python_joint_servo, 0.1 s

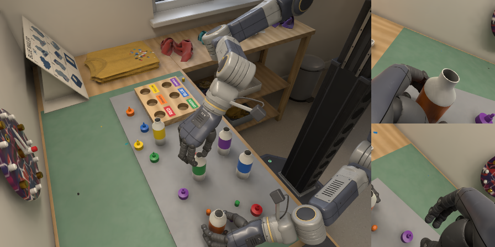R joints -3 73 -64 65 35 -80 49, 604 83 208, 0 0 -100, 98 18 0, 22, tips 15 29 125, 24 65 125, 7 65 125, -10 41 66, -22 39 59. L joints 40 22 -32 67 71 -42 2, 618 198 55, 31 -81 -50, -94 -35 0, 41, tips 15 -18 125, 24 -74 125, 6 -74 125, -10 -40 66, -22 -39 59. Torso joints 630. Base. Camera 804 423 731, -31 -63 -71, -89 45 -1
right.servo_j([-0.057, 1.270, -1.119, 1.126, 0.605, -1.393, 0.854])
right.gripper.move(0.022)
right.move_thumb(0.015, 0.029, 0.125)
right.move_index(0.024, 0.065, 0.125)
right.move_middle(0.007, 0.065, 0.125)
right.move_ring(-0.010, 0.041, 0.066)
right.move_little(-0.022, 0.039, 0.059)
left.servo_j([0.702, 0.384, -0.562, 1.175, 1.232, -0.740, 0.034])
left.gripper.move(0.041)
left.move_thumb(0.015, -0.018, 0.125)
left.move_index(0.024, -0.074, 0.125)
left.move_middle(0.006, -0.074, 0.125)
left.move_ring(-0.010, -0.040, 0.066)
left.move_little(-0.022, -0.039, 0.059)
torso.move(0.630)
base.move(0.000, 0.000, 0.000)

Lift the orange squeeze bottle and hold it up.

right.move_thumb(0.015, 0.028, 0.124)
right.move_middle(0.006, 0.065, 0.126)
right.move_little(-0.021, 0.039, 0.059)
left.servo_j([0.696, 0.387, -0.562, 1.172, 1.232, -0.737, 0.036])
left.gripper.move(0.033)
left.move_thumb(0.015, -0.022, 0.125)
left.move_index(0.024, -0.069, 0.125)
left.move_middle(0.006, -0.069, 0.125)
